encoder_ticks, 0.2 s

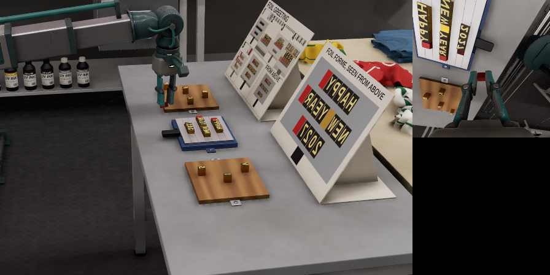R joints -2 96 131 131 4 -98 -108, 760 41 98, -4 6 -100, -94 -35 1, 17. Torso joints 561. Base. Camera 482 -1742 808, 20 89 -42, 98 -21 2
2024,3139,131,131,2091,935,820,17,561,0,0,2048

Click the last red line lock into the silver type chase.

1944,3129,135,135,1830,980,962,7,561,0,0,2048
